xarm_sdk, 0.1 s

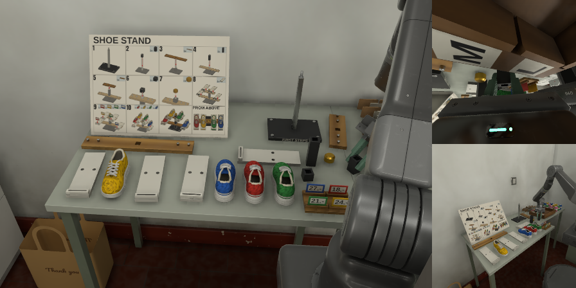R 500 -104 30, -32 56 -77, -86 -51 -1, 25. Base. Camera -324 223 687, 80 5 -60, 6 -100 0
arm.set_servo_cartesian([499.9, -104.0, 30.2, -179.4, 40.0, -59.3])
arm.set_gripper_position(197)
base.move(0.0, 0.0, 0.0)

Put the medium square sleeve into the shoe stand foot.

arm.set_servo_cartesian([500.2, -104.0, 37.4, -179.4, 40.1, -59.3])
arm.set_gripper_position(105)
base.move(-0.1, 0.0, 0.0)
